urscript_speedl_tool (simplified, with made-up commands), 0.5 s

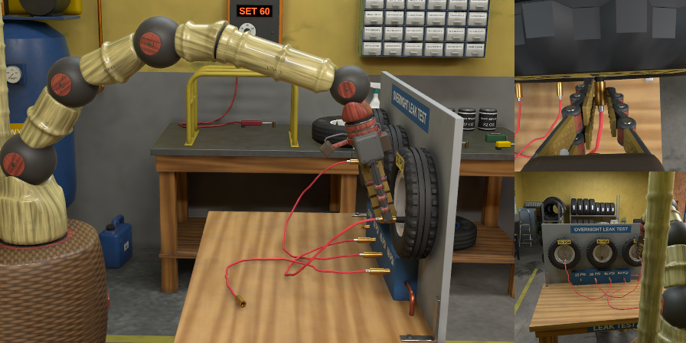R 275 433 1417, 31 95 0, -1 0 -100, 15. Camera 657, 0 24 97, 100 -1 0

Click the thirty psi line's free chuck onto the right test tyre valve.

speedl(in_tool([-0.017, 0.001, -0.002, 0.00, 0.01, 0.00]), a=5)
rq_move(255)
